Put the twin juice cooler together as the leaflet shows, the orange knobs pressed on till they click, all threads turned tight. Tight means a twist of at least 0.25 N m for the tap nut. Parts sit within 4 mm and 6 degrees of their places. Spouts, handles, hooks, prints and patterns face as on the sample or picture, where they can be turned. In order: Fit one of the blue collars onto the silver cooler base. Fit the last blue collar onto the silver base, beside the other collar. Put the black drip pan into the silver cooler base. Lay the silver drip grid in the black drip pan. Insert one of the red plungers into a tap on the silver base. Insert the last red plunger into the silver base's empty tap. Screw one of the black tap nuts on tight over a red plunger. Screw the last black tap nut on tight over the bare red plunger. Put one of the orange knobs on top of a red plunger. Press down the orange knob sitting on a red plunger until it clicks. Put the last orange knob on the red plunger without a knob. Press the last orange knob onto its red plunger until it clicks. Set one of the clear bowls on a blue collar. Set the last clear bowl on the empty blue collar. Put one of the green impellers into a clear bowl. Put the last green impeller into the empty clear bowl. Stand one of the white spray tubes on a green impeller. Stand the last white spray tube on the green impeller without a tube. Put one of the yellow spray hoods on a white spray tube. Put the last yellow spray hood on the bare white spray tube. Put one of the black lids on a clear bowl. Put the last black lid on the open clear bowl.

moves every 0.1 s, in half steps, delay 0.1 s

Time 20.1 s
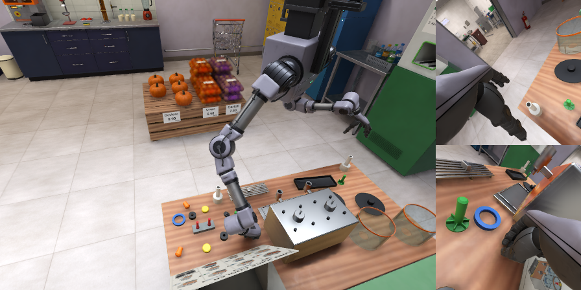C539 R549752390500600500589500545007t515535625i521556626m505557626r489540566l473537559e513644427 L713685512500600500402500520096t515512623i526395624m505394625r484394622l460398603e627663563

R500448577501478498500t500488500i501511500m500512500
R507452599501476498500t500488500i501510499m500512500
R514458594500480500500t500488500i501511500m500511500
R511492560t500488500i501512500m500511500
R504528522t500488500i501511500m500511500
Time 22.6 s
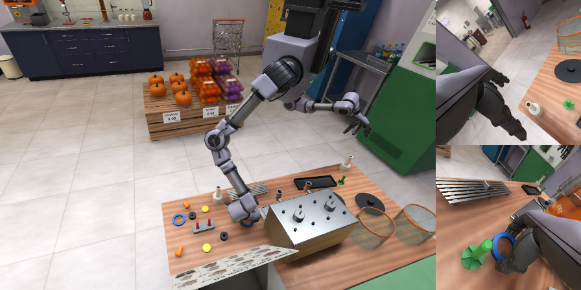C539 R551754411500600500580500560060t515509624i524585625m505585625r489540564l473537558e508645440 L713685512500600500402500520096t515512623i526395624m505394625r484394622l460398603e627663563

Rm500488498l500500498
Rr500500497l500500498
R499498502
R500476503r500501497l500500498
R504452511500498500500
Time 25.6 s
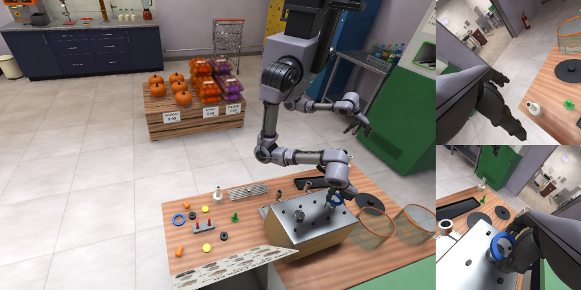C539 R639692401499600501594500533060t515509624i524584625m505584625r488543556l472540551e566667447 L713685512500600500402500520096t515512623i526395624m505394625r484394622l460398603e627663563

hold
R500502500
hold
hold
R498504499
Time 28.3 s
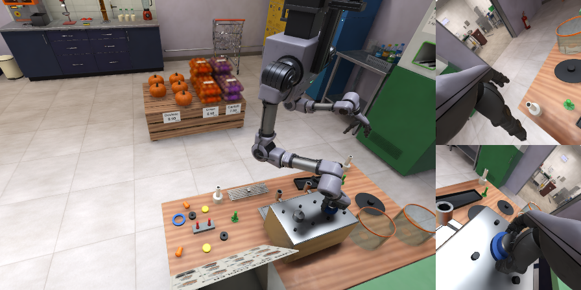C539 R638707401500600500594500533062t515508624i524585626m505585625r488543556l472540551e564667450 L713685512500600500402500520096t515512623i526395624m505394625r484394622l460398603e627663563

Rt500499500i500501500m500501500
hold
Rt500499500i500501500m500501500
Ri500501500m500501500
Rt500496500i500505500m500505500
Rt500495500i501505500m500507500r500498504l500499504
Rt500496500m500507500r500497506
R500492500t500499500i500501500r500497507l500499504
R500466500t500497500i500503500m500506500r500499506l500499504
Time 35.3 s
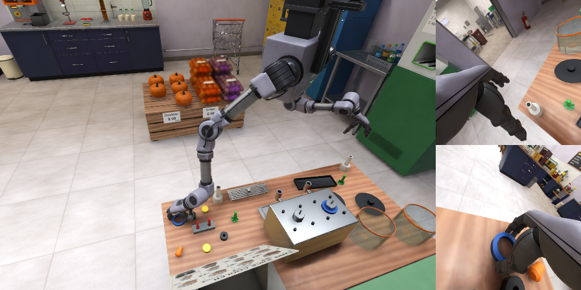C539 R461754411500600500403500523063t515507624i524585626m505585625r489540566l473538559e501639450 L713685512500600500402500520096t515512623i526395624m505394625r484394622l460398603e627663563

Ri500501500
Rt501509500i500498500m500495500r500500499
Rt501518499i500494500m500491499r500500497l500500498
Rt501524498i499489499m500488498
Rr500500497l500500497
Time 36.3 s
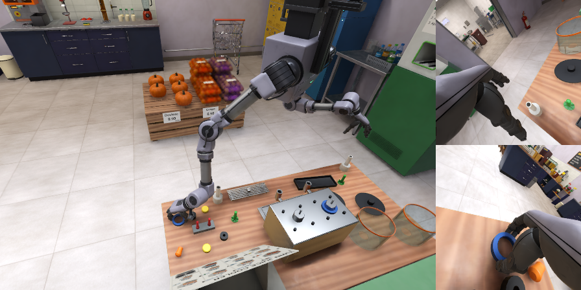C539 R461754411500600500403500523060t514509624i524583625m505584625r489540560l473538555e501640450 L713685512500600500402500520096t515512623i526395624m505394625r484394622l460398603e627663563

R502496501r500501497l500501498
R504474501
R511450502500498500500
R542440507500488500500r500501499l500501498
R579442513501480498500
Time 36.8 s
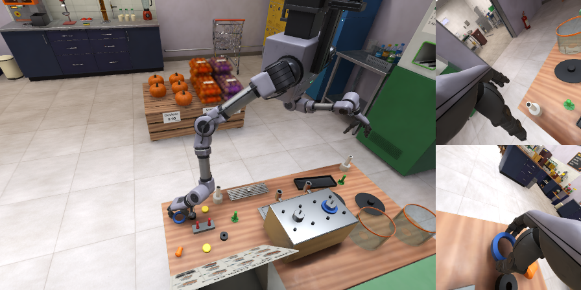C539 R463748411499600500402499522060t514509624i524583625m505584625r488541557l473539553e496634451 L713685512500600500402500520096t515512623i526395624m505394625r484394622l460398603e627663563

R609446521501474498500
R621446520500472500500
R623446517500470500500
R626444514500468497500
R625442508500466497500
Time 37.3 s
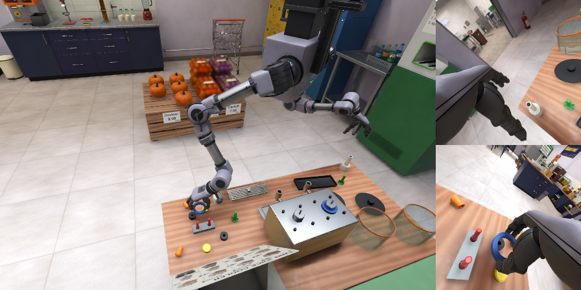C539 R492733416499600500400499498060t514509624i524583625m505584625r488542556l472539551e489623459 L713685512500600500402500520096t515512623i526395624m505394625r484394622l460398603e627663563

R625440505500464500500
R626438498500460500500
R623440493501460498500
R622436484500456497500
R619436479498454499500
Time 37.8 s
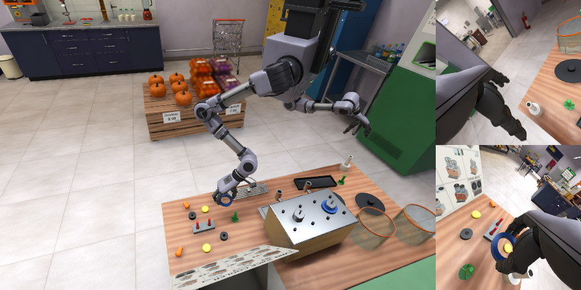C539 R524717416500600501407500464060t514509624i524583625m505584625r488542556l472539551e495629474 L713685512500600500402500520096t515512623i526395624m505394625r484394622l460398603e627663563

R616436471500452500500
R618434462500448500500
R612436454500446500500
R607438450498444499500
R606440441498440499500
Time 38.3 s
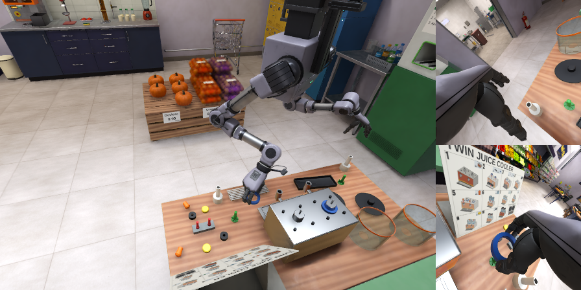C539 R553700407499600501432500427060t514509624i524583625m505584625r488542556l472539551e512644484 L713685512500600500402500520096t515512623i526395624m505394625r484394622l460398603e627663563

R605444437500436500500
R606452436500434500500t503523498r500501500l500501500
R605460440500434500500
R607472453500434500500
R610482465498438499500
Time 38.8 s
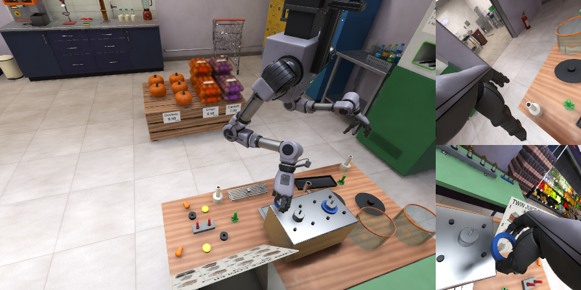C539 R581687391499600500483500402060t515509624i524583625m505584625r488543556l472540551e529657474 L713685512500600500402500520096t515512623i526395624m505394625r484394622l460398603e627663563

R595510479500450497500
R567538490501466498500
R532554496500482500500
R508552499
R499534502
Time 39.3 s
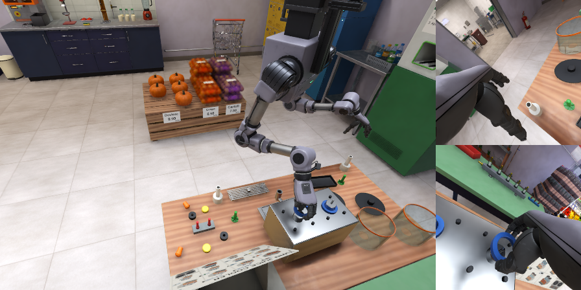C539 R599693387499600500516500401060t515509625i524583625m505584625r488543556l472540551e544663471 L713685512500600500402500520096t515512623i526395624m505394625r484394622l460398603e627663563

hold
R499502502
hold
R499502502
R499504502
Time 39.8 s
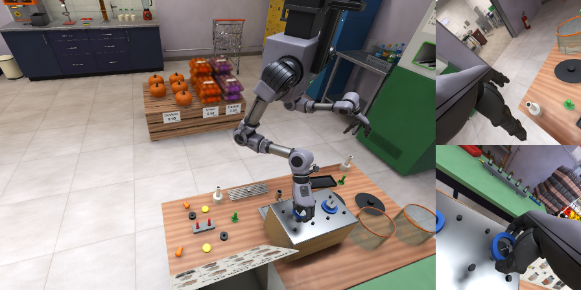C539 R598696387500600500516500401060t515509625i524583625m505584625r488543556l472540551e543663472 L713685512500600500402500520096t515512623i526395624m505394625r484394622l460398603e627663563

R500508503
R500510503
R499510502
R498510499
R500510500t501523497
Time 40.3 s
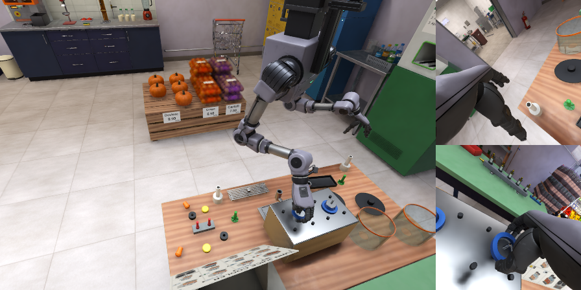C539 R598698387500600500516500401060t515509625i524583625m505584625r488543556l472540551e542663473 L713685512500600500402500520096t515512623i526395624m505394625r484394622l460398603e627663563

R500510500
R500512500
R500512500
R500510500
R500510500
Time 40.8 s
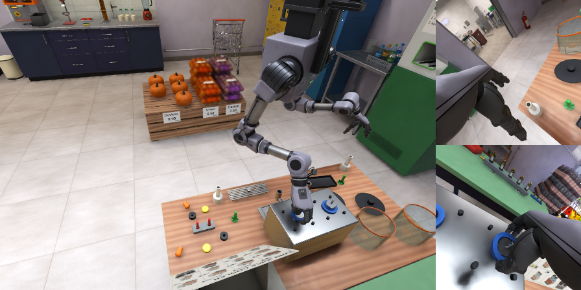C539 R598701387500600500516500401060t515509624i524583625m505584625r488543556l472540551e542662474 L713685512500600500402500520096t515512623i526395624m505394625r484394622l460398603e627663563

R500510500
R500510500
R500510500
R500512500
R500512500
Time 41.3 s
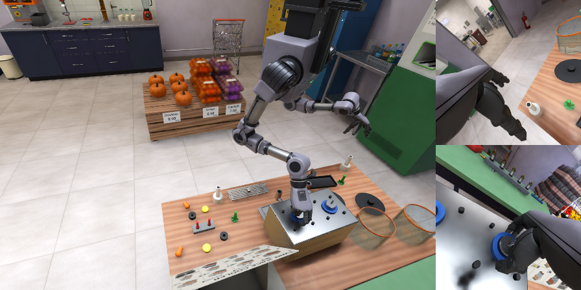C539 R598704387500600500516500401060t515509624i524583625m505584625r488543556l472540551e542662474 L713685512500600500402500520096t515512623i526395624m505394625r484394622l460398603e627663563

R500510500
R500510500
R500510500
R500510500
hold
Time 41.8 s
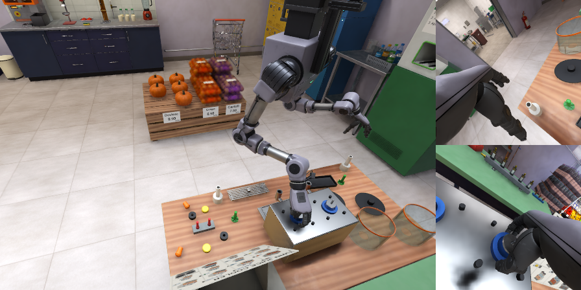C539 R598707387500600500516500401060t515509624i524583625m505584625r488543556l472540551e542662474 L713685512500600500402500520096t515512623i526395624m505394625r484394622l460398603e627663563

R500504500
hold
R499504502
Rt501518499i500492500m500492499
R499502502t500506500i500497500m500497500
Rt500499500i500501500m500501500
hold
R500500500i500501500m500501500
R500500500t500499500i500501500m500501500
Rt500498500i500503500m500503500
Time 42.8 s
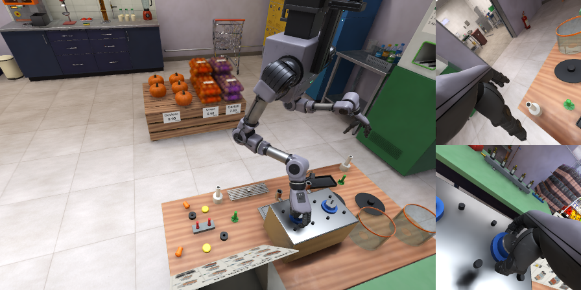C539 R598707387500600500516500401064t515506624i524585625m505585625r488543556l472540551e542662474 L713685512500600500402500520096t515512623i526395624m505394625r484394622l460398603e627663563

Rt500494500i501507500m500507500r500499503l500499502
Rt500496500i501506500m500508500r500499505l500499504
Rm500507500r500499505l500499504
R500496500r500499505l500499505
R500474500t500501500m500501500r500499504l500499504
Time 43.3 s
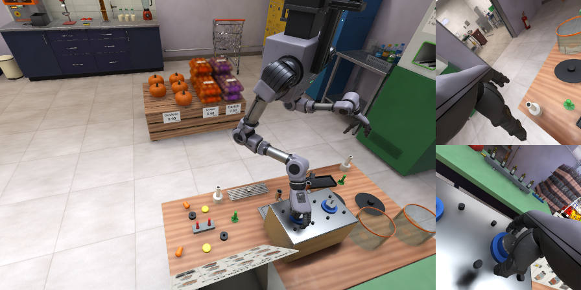C539 R598707387500600500516500401076t515502624i525591625m505594625r488542561l473539555e542662474 L713685512500600500402500520096t515512623i526395624m505394625r484394622l460398603e627663563

R500448500m500498500r500498504l500499504
R500428500m500497500r500499503
R500424500
R500434500r500500501
R501452498
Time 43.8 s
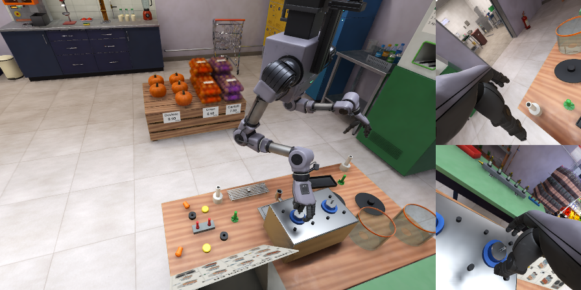C539 R598692387500600500516500401074t515502624i525591625m505592625r489540566l473538559e543663473 L713685512500600500402500520096t515512623i526395624m505394625r484394622l460398603e627663563

R500474500
R500490500
hold
hold
R516486485t500502500i500498500m500498500
R535472469t500506500i500495500m500494500
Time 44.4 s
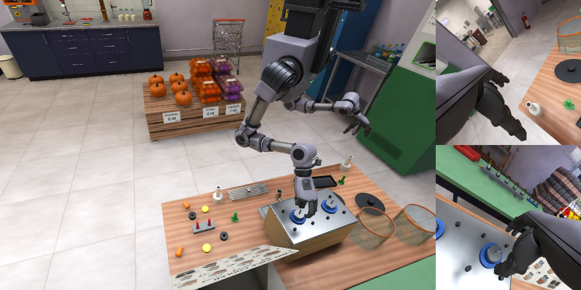C539 R598687387500600500516500401074t515502624i525591625m505592625r489540566l473538559e545663471 L713685512500600500402500520096t515512623i526395624m505394625r484394622l460398603e627663563

R553456451t500509500i499491500m500491500
R560452446t500511500i499490500m500489500
R551456454t500511500i499489500m500489500
R535470469t500511500i499489500m500489500
R516486485t500510500i499489500m500489500
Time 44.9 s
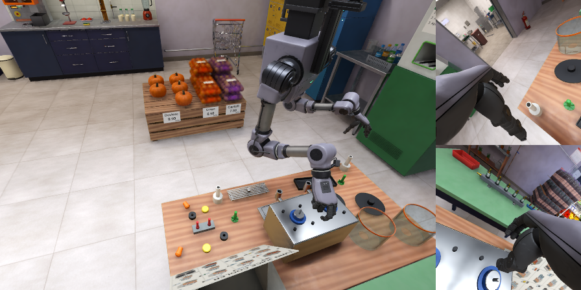C539 R610677376500600500516500401051t515514624i523580625m505579625r489540566l473538559e561667456 L713685512500600500402500520096t515512623i526395624m505394625r484394622l460398603e627663563

R505496494t500509500i500495500m500495500
Rt500503500i500495500m500495500
Rt500503500i500496500m500497500
Ri500498500m500498500
Rt500501500i500498500m500499500
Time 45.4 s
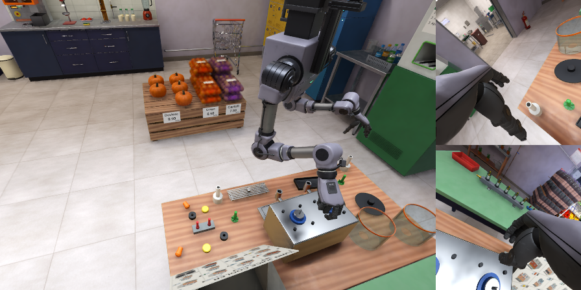C539 R612675374500600500516500401030t515524624i522569626m505569625r489540566l473538559e564667453 L713685512500600500402500520096t515512623i526395624m505394625r484394622l460398603e627663563

Rt500502500i500498500m500499500 B496504506
Ri500499500 B490511517
B483520530
B475527542
B468534552
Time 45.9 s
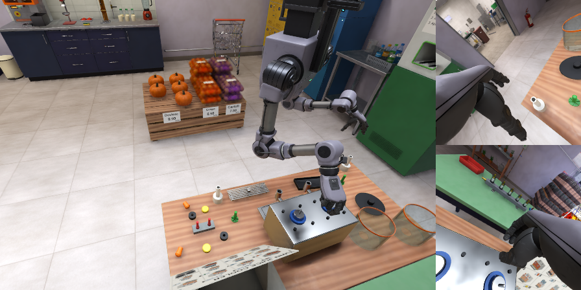C539 R618675381500600500520500402025t515526625i522567626m505567625r489540566l473538559e566667458 L713685523500600500401500515096t515512623i526395624m505394625r484394622l460398603e624663570

B462539562
B458544570
B453547576
B451549578
B450549580
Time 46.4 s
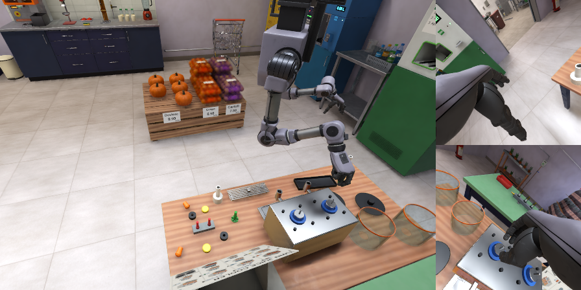C539 R643675418500600500542500409025t515526625i522567626m505567625r489540566l473538559e575667482 L703685578500600500400500492096t515512623i526395624m505394625r484394622l460398603e606663604

B451549579
B454547575
B457544570
B461540565
B466535556
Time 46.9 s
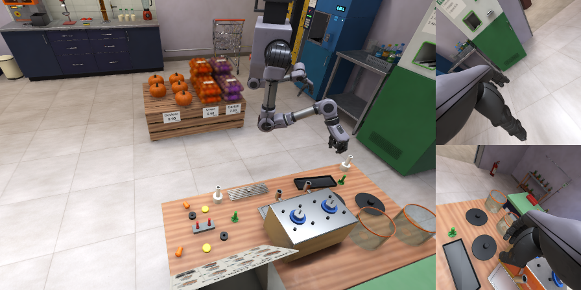C539 R660675470499600500565500424025t515526625i522567626m505567625r489540566l473538559e577667512 L673685641500600500406500465096t515512623i526395624m505394625r484394622l460398603e573663638

B473529545
B480522534
B488513521
hold
hold
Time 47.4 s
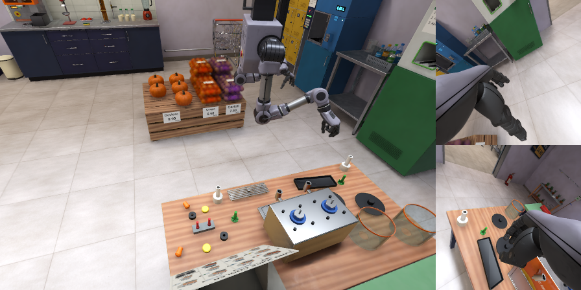C539 R663675500500600500576500435025t515526625i522567626m505567625r489540566l473538559e575667529 L650685670500600500413500451096t515512623i526395624m505394625r484394622l460398603e552663653

hold
hold
hold
hold
hold
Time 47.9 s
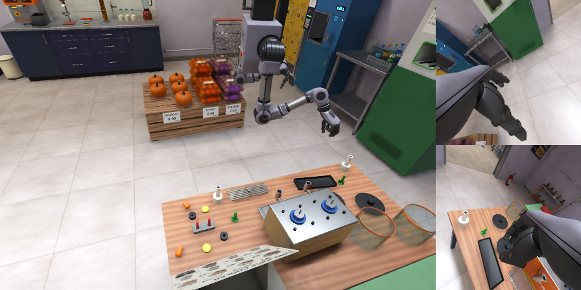C539 R663675500500600500576500435025t515526625i522567626m505567625r489540566l473538559e575667529 L650685670500600500413500451096t515512623i526395624m505394625r484394622l460398603e552663652

R500528494497510497500
R499560489494520495500
R496596483491532492500
R496614478488540490500
R497628476486544488500
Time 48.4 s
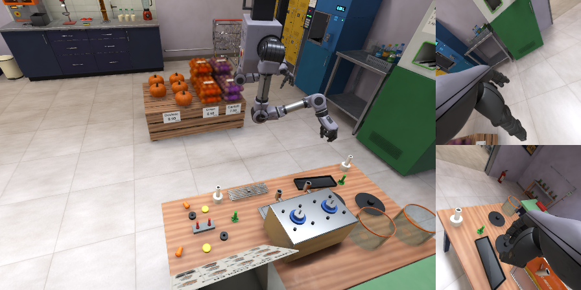C539 R663686498503600496567495426025t515527625i522567626m505567625r489540566l473538559e570667531 L650685670500600500413500451096t515512623i526395624m505394625r484394622l460398603e552663652

R498632475485546490500
R498630475484546491500
R500630476482544493500
R500628479482542493500
R500620479485536495500
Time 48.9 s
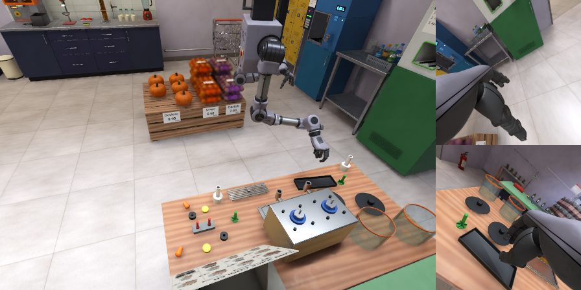C539 R662720490506598480532480407025t515527625i522567626m505567625r489540566l473538559e571667533 L650685670500600500413500451096t515512623i526395624m505394625r484394622l460398603e552663652

R499594486493524496500
R498566493497510497500
R497534500
R497512500
hold
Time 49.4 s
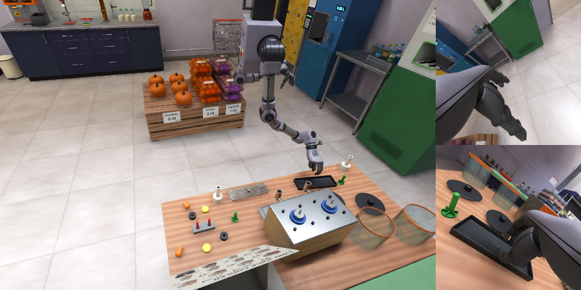C539 R662741487504596472514472405025t515527625i522567626m505567625r489540566l473538559e584666532 L650685670500600500413500451096t515512623i526395624m505394625r484394622l460398603e552663652

hold
R498516499500502500500t500502500i500497500m500498500
R498532496t500505500i499494500m500495500
R498540496t500505500
R498538496502502501500t500505500i499494500m500495500
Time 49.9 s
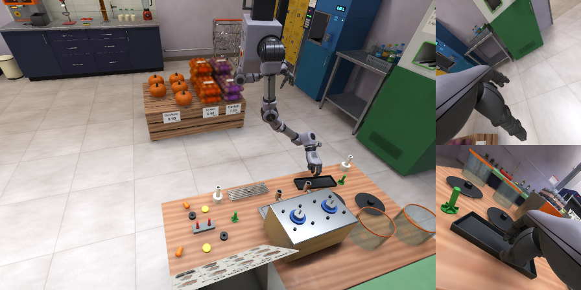C539 R662745487504596472513472405019t515529625i522563626m505564625r489540566l473538559e585666532 L650685670500600500413500451096t515512623i526395624m505394625r484394622l460398603e552663652

R498534499t500505500i499494500m500495500
R500524500t500505500i499494500m500495500
R499516502t500505500i499494500m500495500
R500510500t500505500i499493500m500495500
Rt500505500m500495500
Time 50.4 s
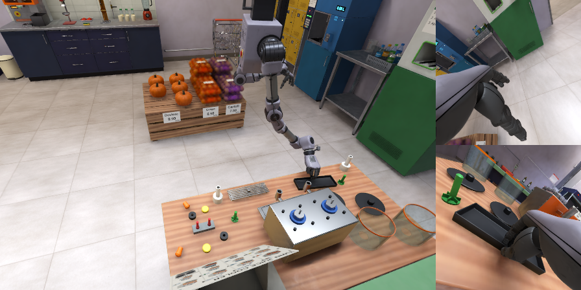C539 R662752487504596473513473405004t515536625i521555626m505557625r489540566l473538559e591665531 L650685670500600500413500451096t515512623i526395624m505394625r484394622l460398603e552663652

R501502498t500500499m500495500
Rt502515494i499490496m500494496r500500499l500500499
Rt504530485i499483492m500488492r500500497l500500497
R499502502t507541476i498478488m500483488
Rr500500497
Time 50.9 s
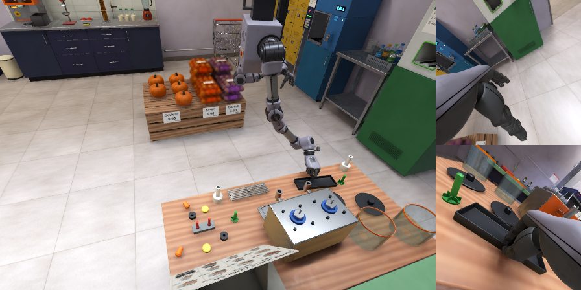C539 R662753486503596473513473405000t514539624i521551626m505552624r489540564l473538558e592665531 L650685670500600500413500451096t515512623i526395624m505394625r484394622l460398603e552663652

Rt507538478i498477488r500500497l500500498
R500500500l500500498
R500496500r500500497l500500498
R496474499r500500497l500501498
R487452494499498502500
R453450478499494502500r500501497l500501498
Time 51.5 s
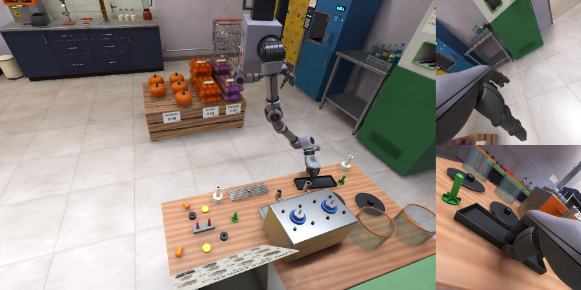C539 R662751486503596473513473405000t514541623i521552626m505552624r489540560l473538554e590665531 L650685670500600500413500451096t515512623i526395624m505394625r484394622l460398603e552663652

R416456459498490499500
R386466446498488499500
R376474438498488499500r500501499l500501498
R379480438500490500500
R381486436500492500500
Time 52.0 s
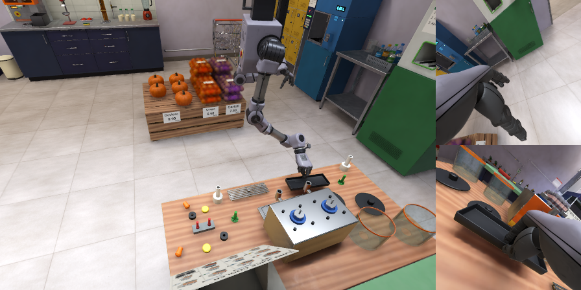C539 R640740476506596473521473406000t514541623i521552626m505552624r488541557l472539552e559666524 L650685670500600500413500451096t515512623i526395624m505394625r484394622l460398603e552663653

R381490436498492499500
R378494434497492500500
R383496433499490502500
R393500431500490500500
R436510431
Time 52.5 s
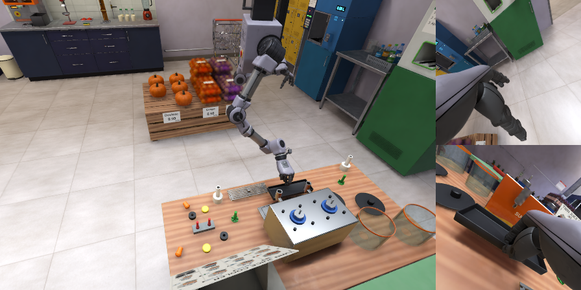C539 R608738459508596474529472408000t514541623i521552626m505552624r488542556l472540551e532652506 L650685670500600500413500451096t515512623i526395624m505394625r484394622l460398603e552663653

R480520432500498500500
R510522440
R514518451
R509510471
hold
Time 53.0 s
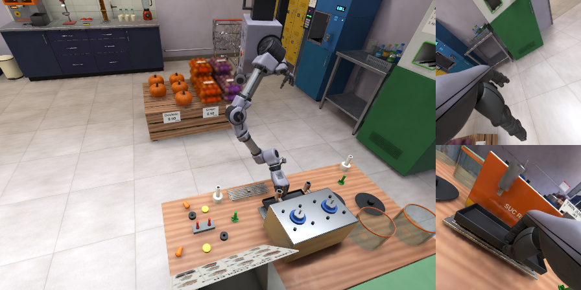C539 R601742443509596474531473409000t514541623i521552626m505552624r488542556l472540551e532648495 L650685670500600500413500451096t515512623i526395624m505394625r484394622l460398603e552663652

R500500500
hold
hold
R500502497502498501500t508537479i498476487r500501500
R499504492505498504500
